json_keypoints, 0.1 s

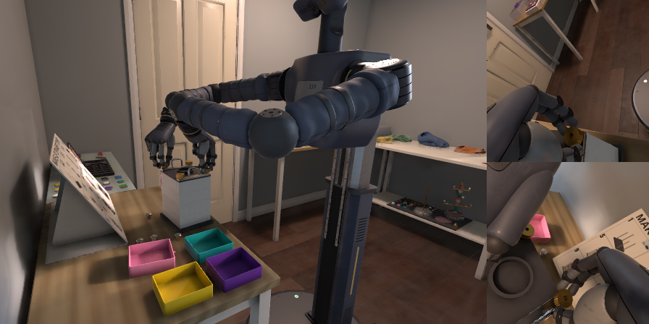R 520 -197 194, 0 0 -100, 69 73 0, 20, tips 15 29 124, 24 63 125, 6 64 125, -10 42 56, -22 42 51. L 406 -107 193, 0 0 -100, 69 72 0, 20, tips 15 -29 124, 24 -65 125, 6 -62 125, -10 -42 56, -22 -41 51. Base. Camera 649 679 437, -41 -87 -26, -91 42 3
{"right": {"points": [519.7, -197.5, 313.7, 506.3, -211.4, 193.7, 533.6, -182.6, 193.8], "thumb": [14.8, 29.0, 124.4], "index": [23.8, 63.4, 125.4], "middle": [6.1, 64.0, 124.6], "ring": [-10.1, 42.4, 56.1], "little": [-21.9, 42.1, 51.3]}, "left": {"points": [405.9, -107.3, 313.4, 419.4, -93.0, 193.3, 392.0, -121.8, 193.4], "thumb": [15.4, -28.6, 124.4], "index": [23.8, -64.8, 125.0], "middle": [5.5, -62.0, 124.9], "ring": [-9.8, -41.6, 56.3], "little": [-21.8, -40.9, 51.3]}, "base": [0.0, 0.0, 0.000]}

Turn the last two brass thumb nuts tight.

{"right": {"points": [520.3, -197.9, 313.4, 509.6, -216.8, 193.3, 531.0, -177.7, 193.6], "thumb": [14.9, 26.7, 124.3], "index": [23.8, 66.4, 125.4], "middle": [6.1, 67.0, 124.6], "ring": [-10.3, 42.5, 56.1], "little": [-21.6, 42.1, 51.3]}, "left": {"points": [405.1, -106.4, 313.2, 415.4, -87.0, 193.2, 394.3, -125.9, 193.3], "thumb": [15.2, -26.6, 123.9], "index": [23.8, -66.7, 125.0], "middle": [5.5, -65.8, 124.7], "ring": [-10.0, -41.5, 56.3], "little": [-21.4, -40.9, 51.3]}}
